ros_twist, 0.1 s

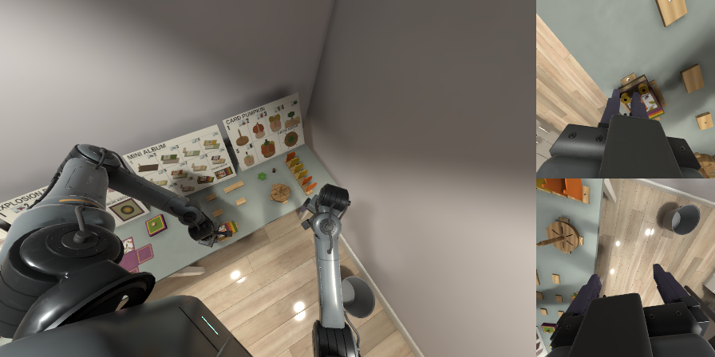R 463 5 226, 0 0 -100, 0 -100 0, 94. L 161 310 43, 0 0 -100, 92 40 0, 22. Base. Camera 209 38 924, 35 27 -90, 62 -79 0

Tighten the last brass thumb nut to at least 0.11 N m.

right_twist: {linear: {x: 0.000, y: 0.000, z: 0.000}, angular: {x: 0.00, y: 0.00, z: 0.00}}
right_gripper: {position: 0.094}
left_twist: {linear: {x: -0.001, y: -0.003, z: -0.003}, angular: {x: 0.00, y: 0.00, z: 2.10}}
left_gripper: {position: 0.022}
cmd_vel: {linear: {x: 0.000, y: 0.000}, angular: {z: 0.00}}
